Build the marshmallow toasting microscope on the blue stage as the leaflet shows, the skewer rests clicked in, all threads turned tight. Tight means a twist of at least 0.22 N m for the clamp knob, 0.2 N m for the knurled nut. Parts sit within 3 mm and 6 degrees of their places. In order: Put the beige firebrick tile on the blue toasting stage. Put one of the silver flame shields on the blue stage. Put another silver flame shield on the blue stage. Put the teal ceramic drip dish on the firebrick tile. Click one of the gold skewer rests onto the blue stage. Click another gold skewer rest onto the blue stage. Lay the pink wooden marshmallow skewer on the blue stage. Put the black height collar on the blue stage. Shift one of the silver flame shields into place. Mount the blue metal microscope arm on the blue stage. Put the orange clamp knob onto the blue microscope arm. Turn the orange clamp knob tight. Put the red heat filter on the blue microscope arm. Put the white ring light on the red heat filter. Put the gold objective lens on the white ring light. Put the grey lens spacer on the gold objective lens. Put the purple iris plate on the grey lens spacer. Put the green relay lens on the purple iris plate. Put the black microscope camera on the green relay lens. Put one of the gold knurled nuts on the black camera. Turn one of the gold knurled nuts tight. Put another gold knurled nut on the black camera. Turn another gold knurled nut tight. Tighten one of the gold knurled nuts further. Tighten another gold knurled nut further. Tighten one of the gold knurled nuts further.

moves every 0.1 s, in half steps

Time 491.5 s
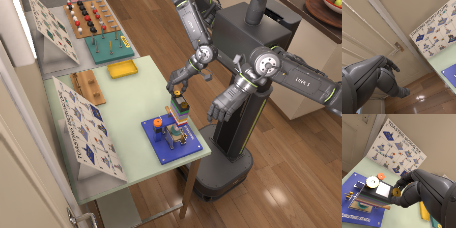C549 R521697446500600501402500482019t512523604i520554605m506555605r491536547l482535543e514611506 L547654382500600500584500554033t513492605i512430605m505463562r491466556l482468550e637636384

R501496503500492500500t501503499i500498499m500499499
R501496503500458500500t500499500i500501500m500501500
R501496503500416500500t500499500i500501500m500501500
R502498504498384499500t500498500i500502500m500502500e420532589
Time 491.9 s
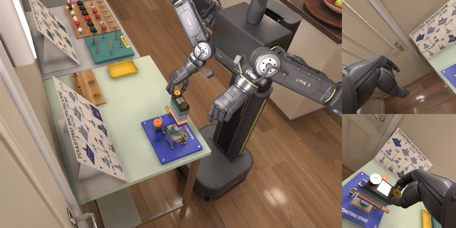C549 R521697446500600501409500458023t512521605i520555605m506557605r491536547l482535543e511611509 L547654381500600500584500554033t513492605i512430605m505463562r491466556l482468550e637636384

R501498506498370499500t500498500i500503500m500502500
R500500507498364499500t500496500i500504500m500503500
R500500504498364499500t500498500i500504500m500503500r500499501l500500501
R500500504498366499500r500498503l500499503e448544586
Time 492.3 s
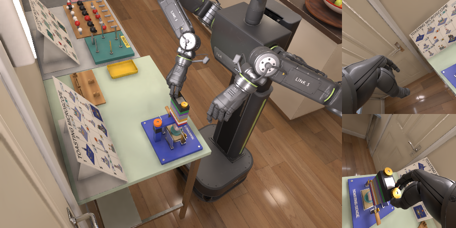C549 R521697446500600502461502408029t512518604i520560605m506560605r491535548l482535544e498618525 L547654382500600500584500554033t513492605i512430605m505463562r491466556l482468550e637636384

R501498503498370499500r500499505
R500496500497372498500l501499504e445582550
R500496500497374498500r500500502l501499503
R497498501497372498500r500500502l501499503
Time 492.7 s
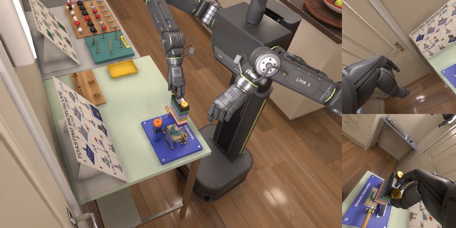C549 R521697446498600502529503404030t512518604i520561605m506561605r491534552l482533548e490629534 L547654382500600500584500554033t513492605i512430605m505463562r491466556l482468550e637636384

R496498502498368496500
R501498503499364494500r500500502
R503498502499360494500r500500502l500500501e486586428
R506498502500386493500
